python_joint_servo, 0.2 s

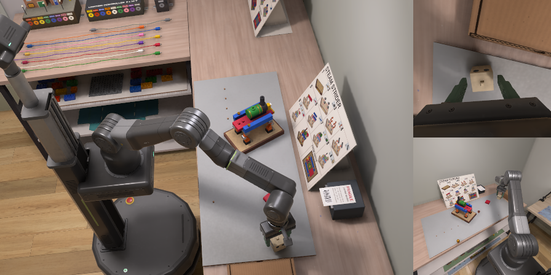R joints 31 68 41 0 71 -139, 634 -416 57, 0 0 -100, -95 -32 0, 66. Torso joints 477. Base. Camera 524 -1143 1548, -6 63 -77, 99 -5 -12
arm.servo_j([0.535, 1.186, 0.714, -0.001, 1.242, -2.426])
arm.gripper.move(0.066)
torso.move(0.477)
base.move(0.000, 0.000, 0.000)

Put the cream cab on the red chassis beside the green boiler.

arm.servo_j([0.536, 1.197, 0.713, 0.000, 1.234, -2.436])
arm.gripper.move(0.026)
